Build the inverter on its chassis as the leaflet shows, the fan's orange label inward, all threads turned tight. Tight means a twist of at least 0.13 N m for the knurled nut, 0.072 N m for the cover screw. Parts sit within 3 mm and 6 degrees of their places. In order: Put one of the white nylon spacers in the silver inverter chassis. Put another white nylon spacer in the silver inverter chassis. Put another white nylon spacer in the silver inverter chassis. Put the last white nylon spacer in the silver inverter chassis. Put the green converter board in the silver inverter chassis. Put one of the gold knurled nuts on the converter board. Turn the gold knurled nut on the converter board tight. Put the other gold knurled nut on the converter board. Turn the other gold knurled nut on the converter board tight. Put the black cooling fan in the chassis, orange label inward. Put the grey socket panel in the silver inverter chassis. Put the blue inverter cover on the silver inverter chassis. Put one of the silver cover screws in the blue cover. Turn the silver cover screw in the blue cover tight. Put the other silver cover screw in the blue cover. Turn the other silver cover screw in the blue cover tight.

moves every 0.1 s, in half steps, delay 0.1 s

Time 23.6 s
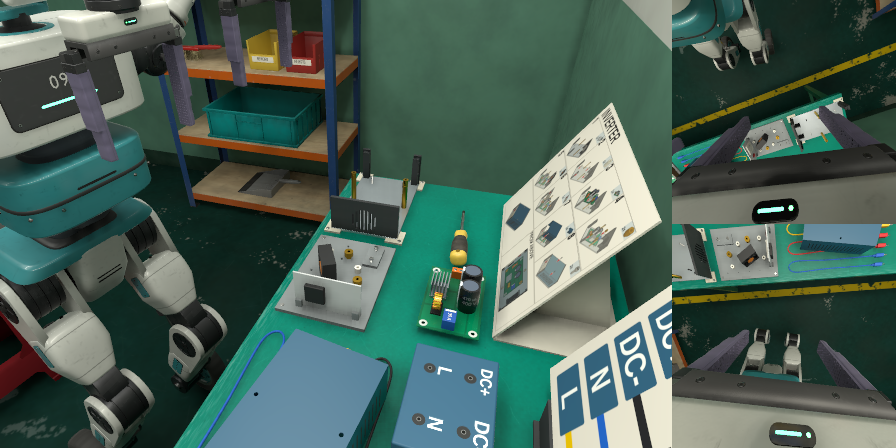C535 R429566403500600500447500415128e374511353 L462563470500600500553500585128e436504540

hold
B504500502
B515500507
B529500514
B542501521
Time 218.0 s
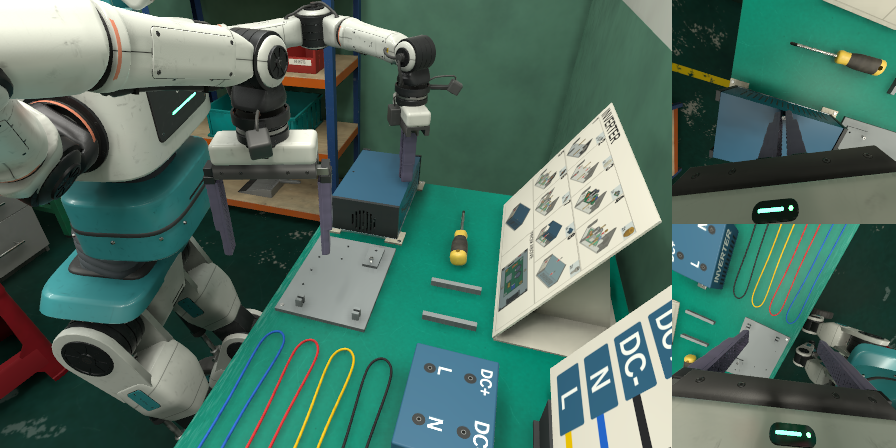C535 R474600379500600500400500503128e436514317 L534623472500600501502501400008e484554528

L502500498500602500500
L502498498500604498500
L502498498498604498500
L502498498498604500500
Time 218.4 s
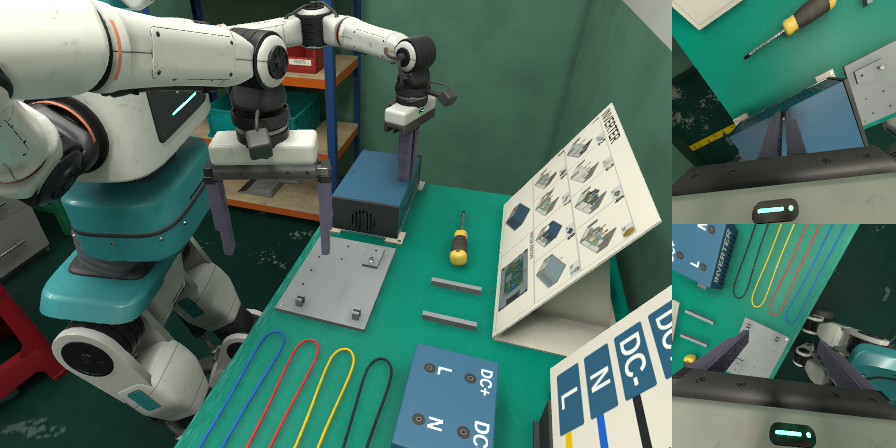C535 R474600379500600500400500503128e436514317 L534623472500600501431500428008e484554528

L500498498500604500500
L500498498500604500500
L500498498500604500500
L500498498498604500500
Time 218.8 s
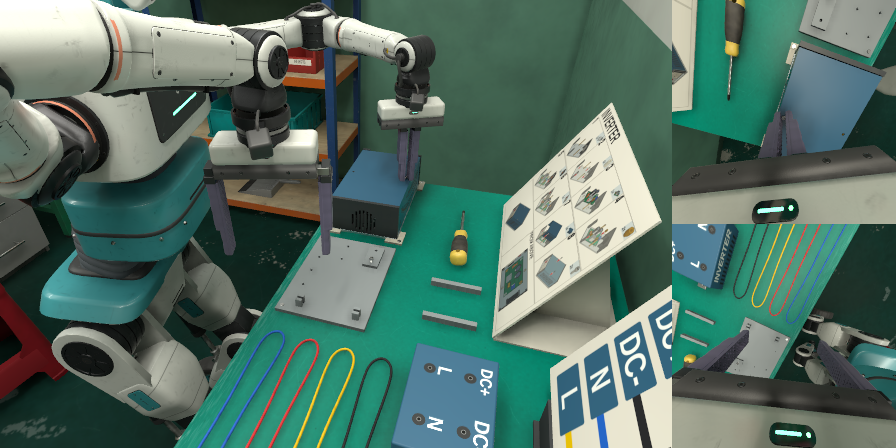C535 R474600379500600500400500503128e436514317 L534623472500600500400500498008e484555529

L500498498498604500500e500494500
L500498498500604500500
L500498498500604500500
L500498498500604500500
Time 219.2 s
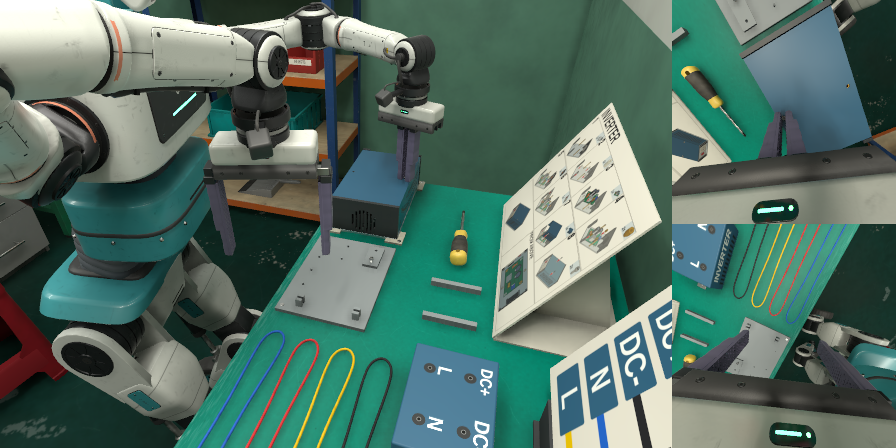C535 R474600379500600500400500503128e436514317 L534623472500600500428500570008e484554529

L500498498500604500500
L500498498500604500500
L500498500500604500500
L500498500500600500500
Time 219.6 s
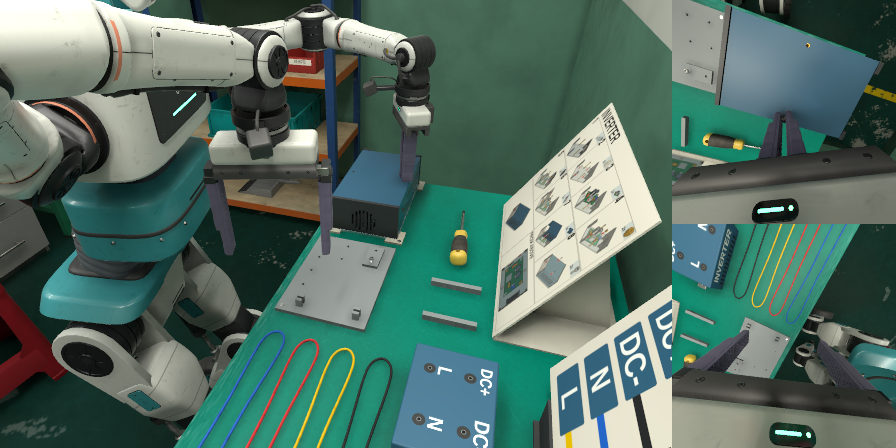C535 R474600379500600500400500503128e436514317 L534623472500600500499500600008e484555528

L500498500500576500500
L500498500500546500510
L500498500500508500500
L500498500500472500500
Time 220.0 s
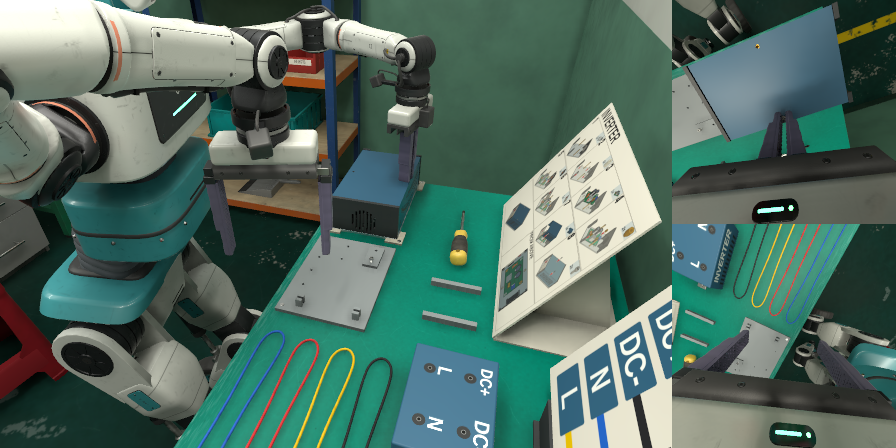C535 R474600379500600500400500503128e436514317 L534623472500600500553500585008e484556528

L500498500500434500500e500492500
L498500500500406500500
L500502500500394500500
L500502500500390500500
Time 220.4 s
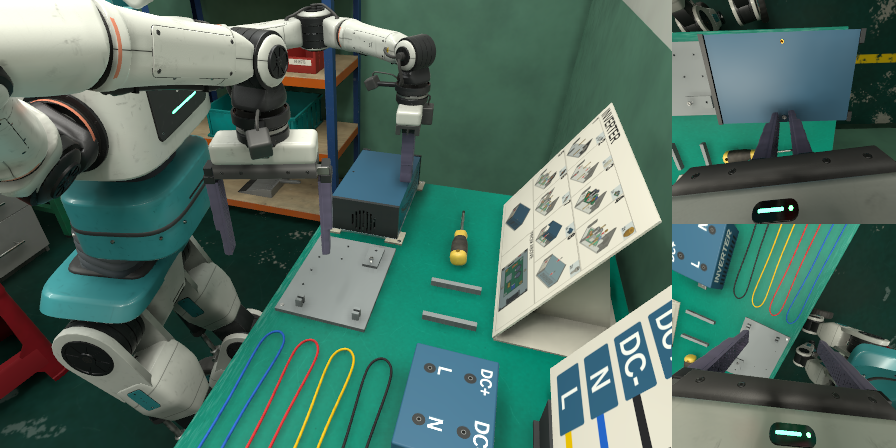C535 R474600379500600500400500503128e436514317 L534623472500600500512500599018e484555528

L500500500500390500500
L498500500500392500500
L500500500500392500500e500496500
L500500502500390500500
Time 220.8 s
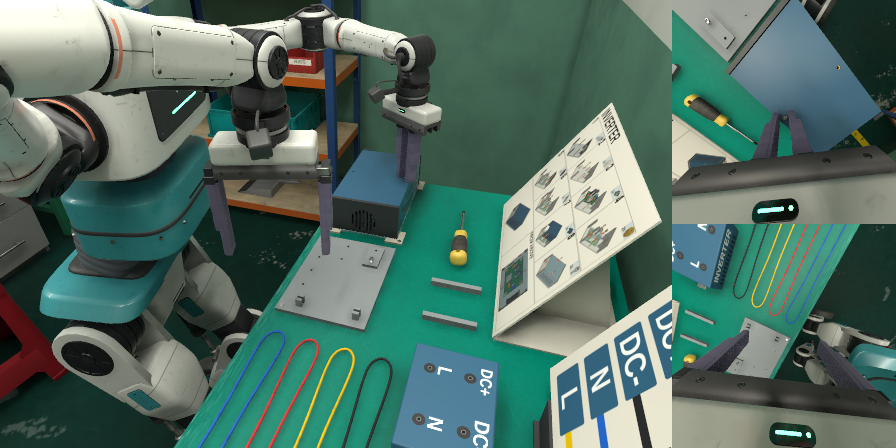C535 R474600379500600500400500503128e436514317 L534623472500600500435500576018e484555528

L500500500500390500500
L500502500500392500500
L500500500500392500500e498492502
L500500500500392500500
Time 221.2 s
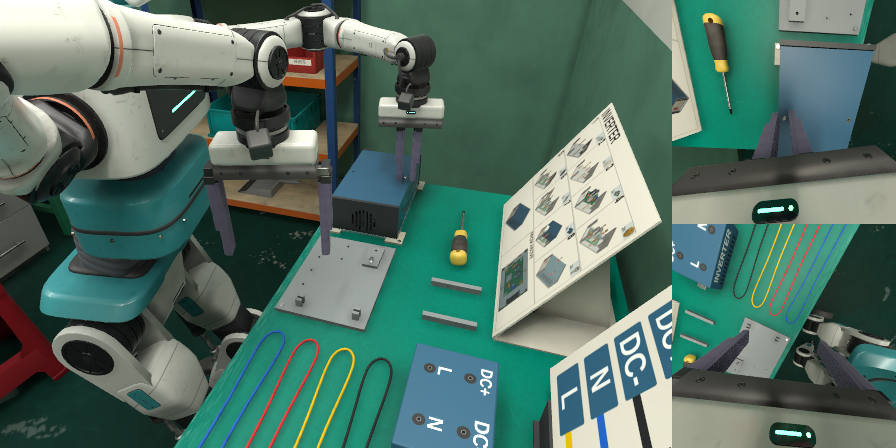C535 R474600379500600500400500503128e436513317 L534623472500600500400500504018e484555528

L500498500500392500500
L500498500500390500500
L500500500500390500500
L500500500500392500500
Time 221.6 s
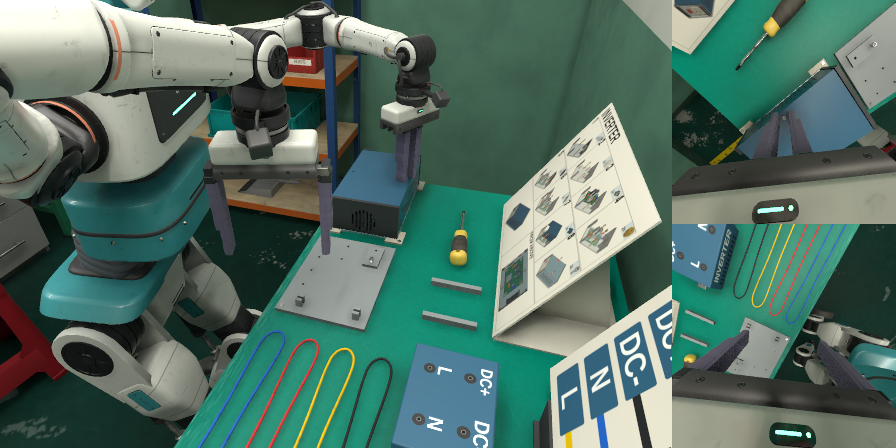C535 R474600379500600500400500503128e436514317 L534623472500600500429500429018e484554528

L500500500500392500500
L500500500500392500500
L500500500500392500500
L500500500500390500500e500492500
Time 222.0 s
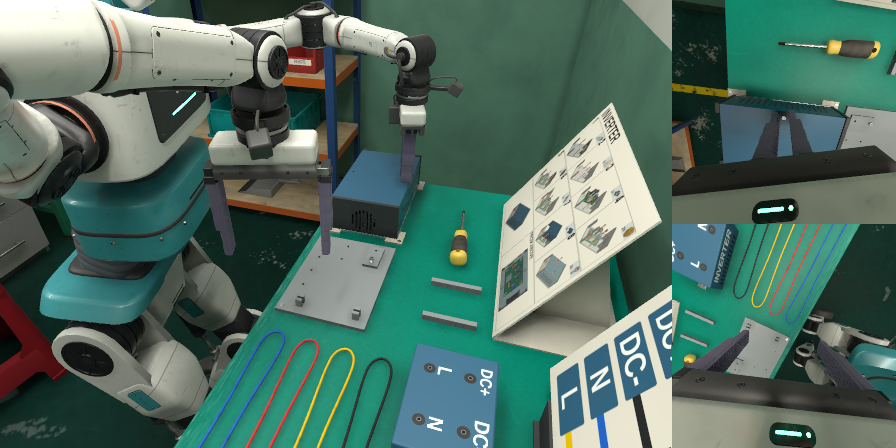C535 R474600379500600500400500503128e436514317 L534623472500600500504500400018e484554528

L500500500502390500500
L500500500502392500500
L500502500500392500500
L500500500500392500500
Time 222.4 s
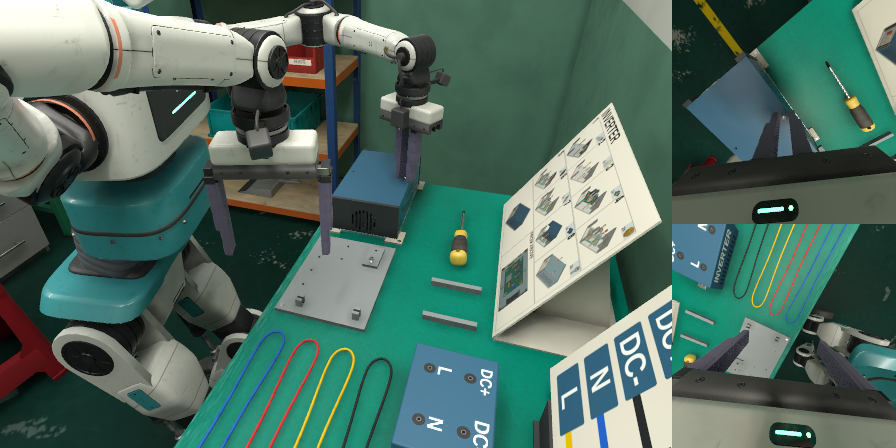C535 R474600379500600500400500503128e436514317 L534623472500600500576500435018e484553528

L500500500500392500500
L500500500500396500482
L500500500500420500500
L500500500500448500500e500490498
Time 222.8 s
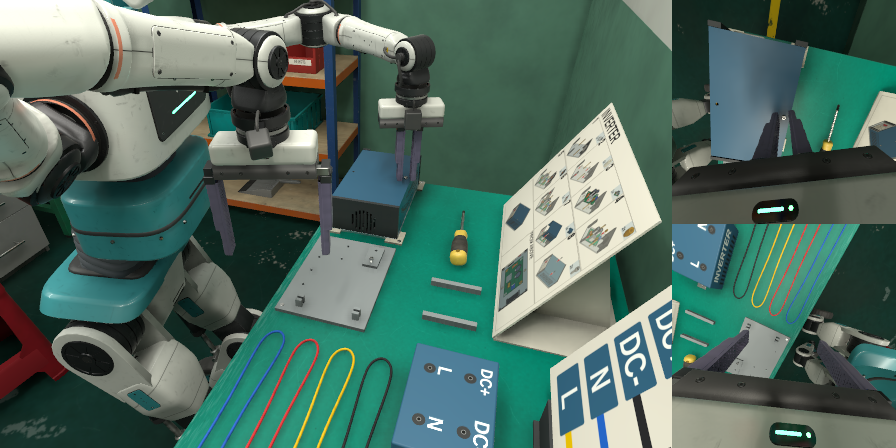C535 R474600379500600500400500503128e436514317 L534623472500600500599500510018e484553529

L500500500500476500500
hold
hold
hold
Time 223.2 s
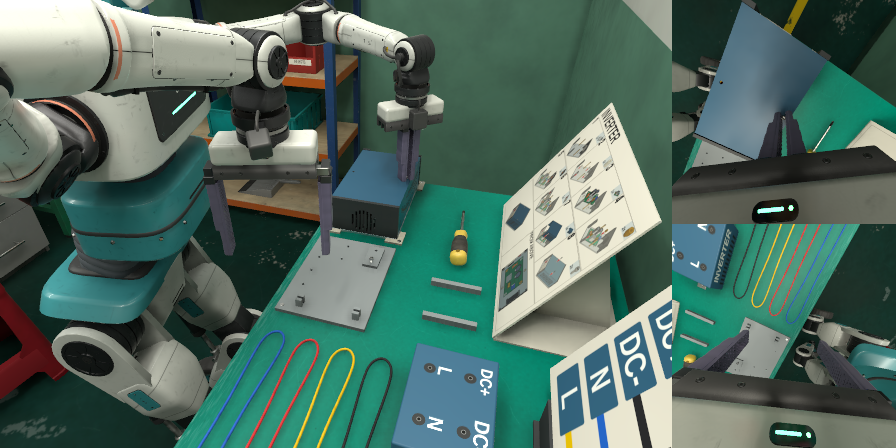C535 R474600379500600500400500503128e436514317 L534623472500600500594500533008e484552529

hold
L500500500500542500500
L500500500500586500500
L500500500500602500500
L500500500500604500500
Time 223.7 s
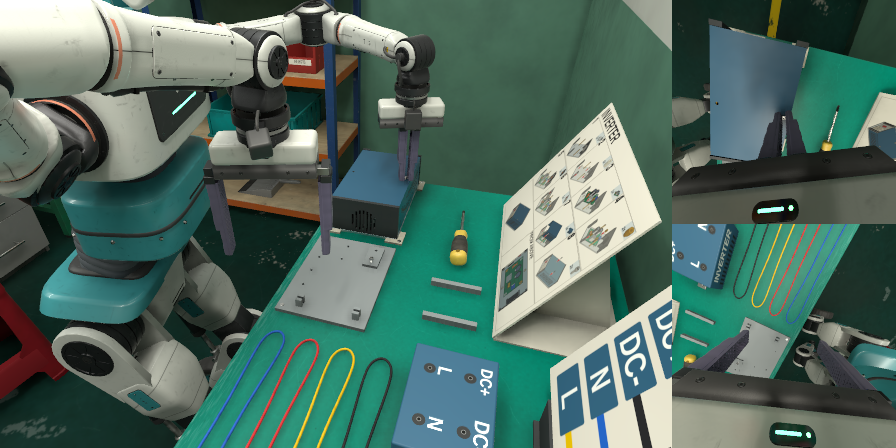C535 R474600379500600500400500503128e436514317 L534623472500600500600500492008e484552529

L500500500500604500500
L500500500500604500500
L502500500500604500500
L502500500500604500500
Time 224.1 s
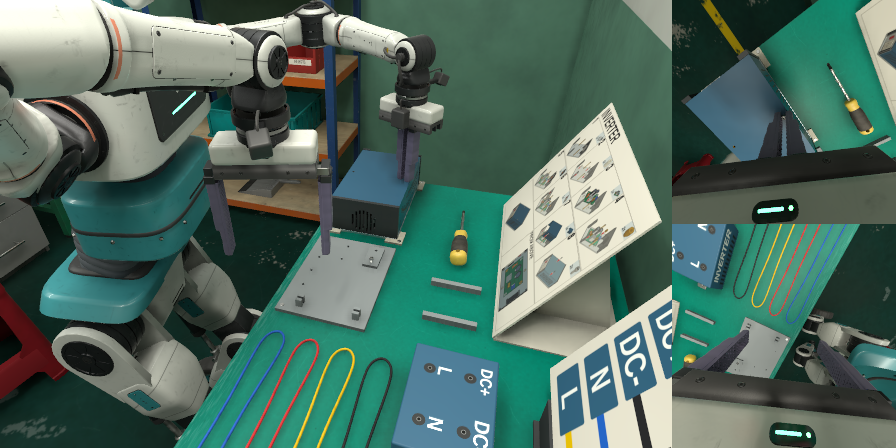C535 R474600379500600500400500503128e436514317 L534623472500600500565500424008e484553528

L502500500500602498500
L502500500500602498500e500494500
L502500500498604500500
L502500500498604500500
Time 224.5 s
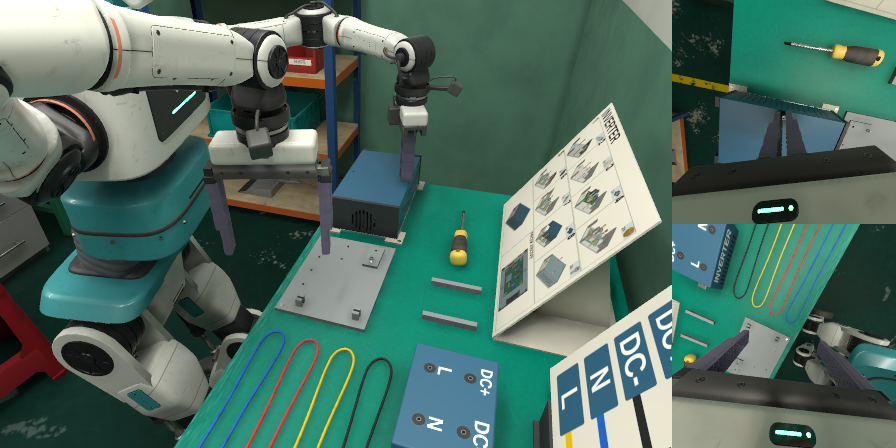C535 R474600379500600500400500503128e436514317 L534623472500600500492500400008e484553528

L502500498500604498500
L502500498500604498500
L502500498500604500500
L502498498498604500500
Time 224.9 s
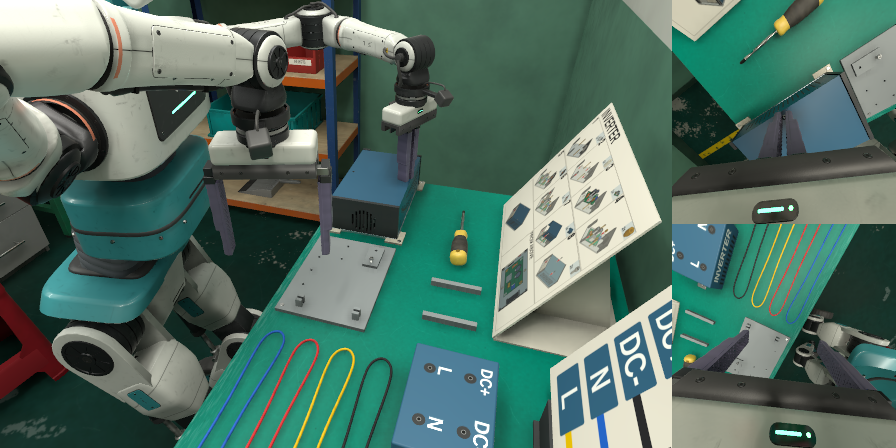C535 R474600379500600500400500503128e436514317 L534623472500600500424500435008e484554529

L500498498498604500500
L500498498500604500500
L500498498500604500500
L500498498498602500500e497496504
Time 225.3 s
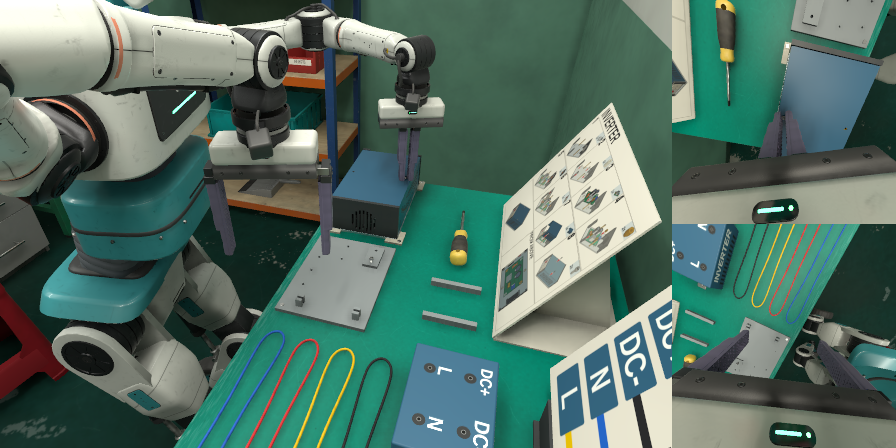C535 R474600379500600500400500503128e436514317 L534623472500600500400500508008e484555529

L500498498498602500500
L500498498500604500500
L500498498500604500500
L500498498500604500500
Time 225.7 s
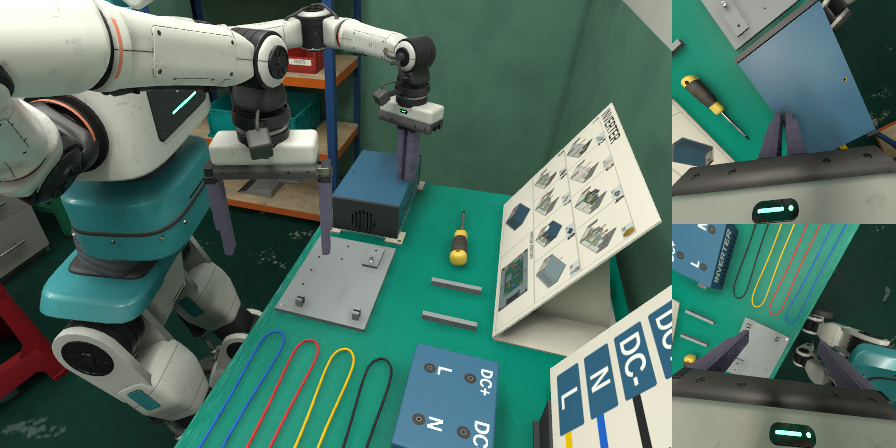C535 R474600379500600500400500503128e436514317 L534623472500600500435500576008e484555529

L500498498500604500500
L500498498498604500500
L500498500498604500500
L500498500500600500500e498492502
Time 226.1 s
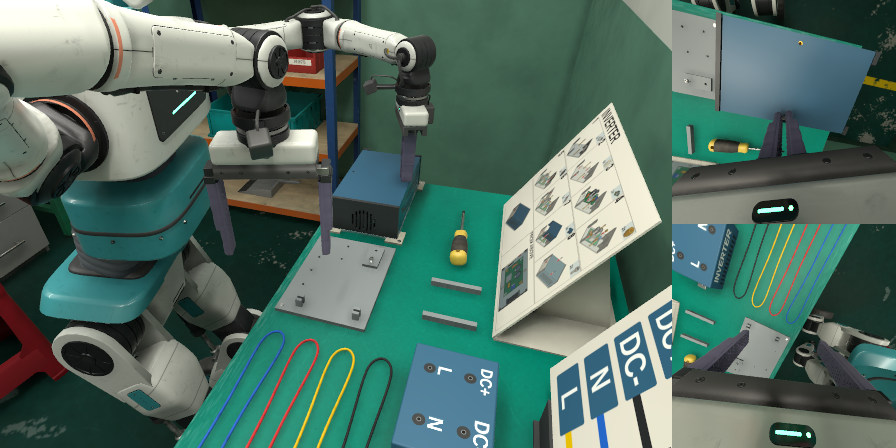C535 R474600379500600500400500503128e436514317 L534623472500600500508501600008e484556529

L500498500500576498500
L500498500500546498510
L500498500500508500500
L500498500500472500500
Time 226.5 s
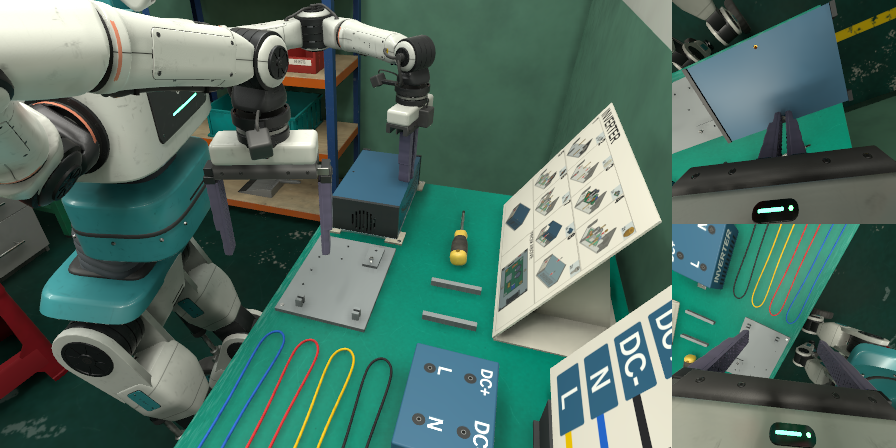C535 R474600379500600500400500503128e436514317 L534623472500600500553500585008e484555529

L500498500500434500500
L500500500500404500500
L500502500500392500500
L500502500500392500500
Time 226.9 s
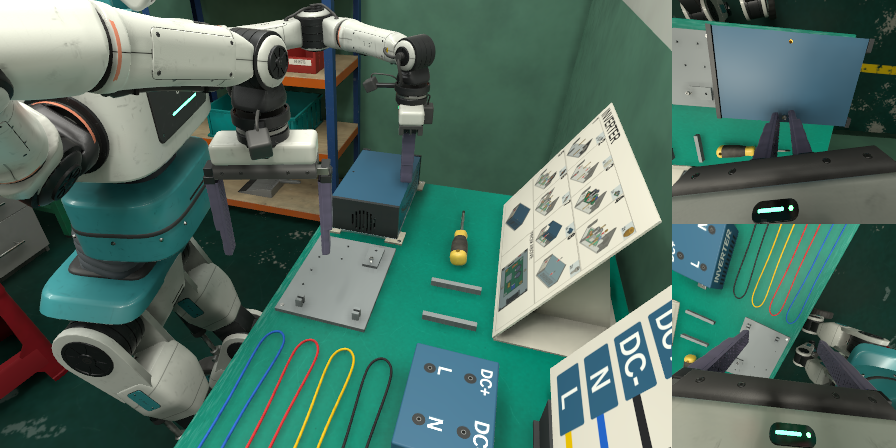C535 R474600379500600500400500503128e436514317 L534623472500600500501500600018e484555529

L500500500500392502500
L500500500500392502500
L500500500500392500500
L500500502500390500500e500490500
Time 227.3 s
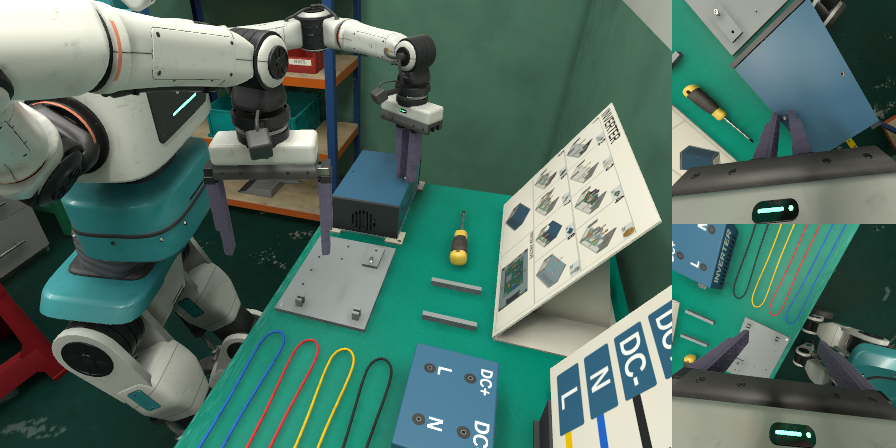C535 R474600379500600500400500503128e436514317 L534623472500600500427500569018e484555529

L500500502500390500500
L500500500500392500500
L498500500500392500500
L500500500500392500500
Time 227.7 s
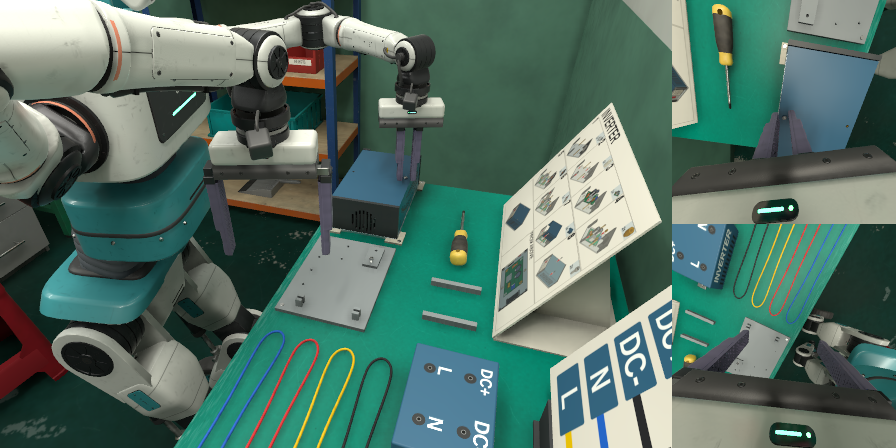C535 R474600379500600500400500503128e436514317 L534623472500600500400500493018e484554529

L500500500500390500500
L500500500500390500500
L500500500500392500500
L500500500500392500500
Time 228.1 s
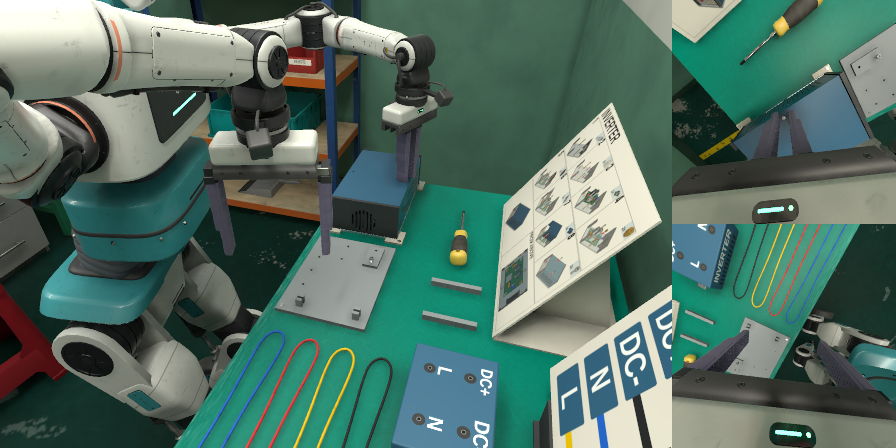C535 R474600379500600500400500503128e436514317 L534623472500600500437500422018e484554529

L500500500500392500500
L500500500500392500500e500494500
L500500500500390500500
L500500500500390500500
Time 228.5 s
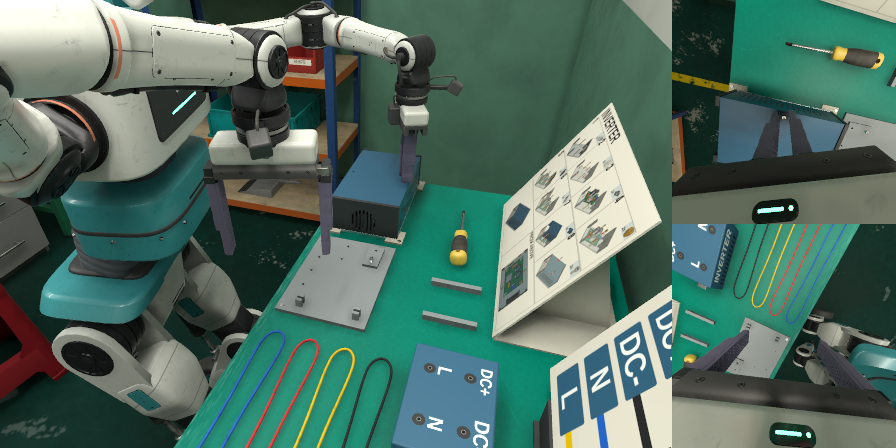C535 R474600379500600500400500503128e436514317 L534623472500600500515500401018e484554529

L500502500500392500500
L500500500500392500500
L500500500500392500500e500490498
L500500500500392500500
